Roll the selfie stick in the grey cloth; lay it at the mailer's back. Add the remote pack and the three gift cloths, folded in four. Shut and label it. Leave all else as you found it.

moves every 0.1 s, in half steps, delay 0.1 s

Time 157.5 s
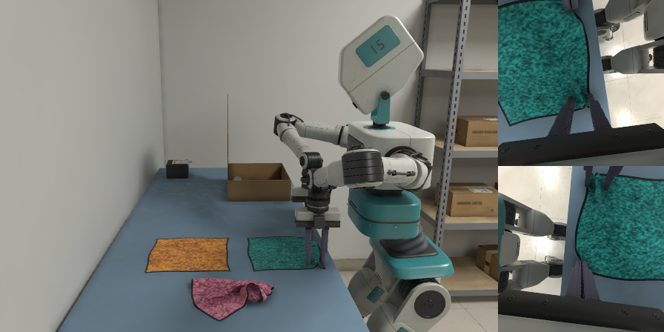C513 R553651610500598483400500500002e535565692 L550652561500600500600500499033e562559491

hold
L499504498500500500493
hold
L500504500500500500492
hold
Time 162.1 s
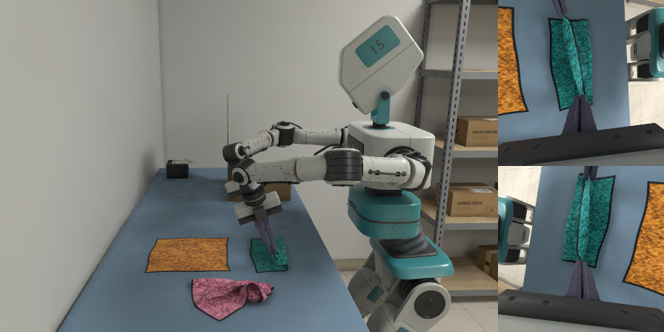C513 R507641607532594493406531489002e531572671 L516641557530595514594469511003e553561501

R478530499 L484530497
R482526498501498502500 L489526498498498501500
R485522501 L490522497
R489518500 L492518496
R492516501 L495518498
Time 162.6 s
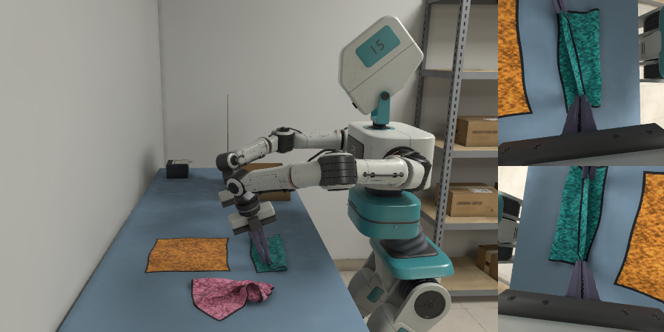C513 R503648607532594493406531487002e531576667 L513648557529595514594469513003e550564503

R494512502 L496512500
R496508501 L497508499
L499506498500498500500
hold
L502502499500500500500
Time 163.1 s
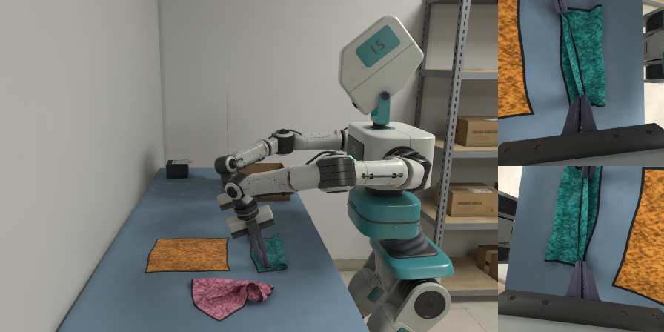C513 R502650607532595493406531487002e531577666 L512650557529595515594469513003e550565503

hold
R499500503500498500516 L499504498500500500515
R496498501 L497500499
R496496501 L497498499
R499496498
hold
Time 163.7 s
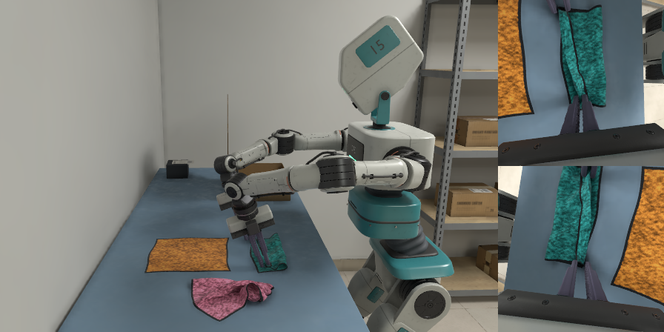C513 R501650608532595494406531487018e531577666 L512650557529595515594469513018e550565503

R499498498
hold
hold
hold
R496496500 L494494500
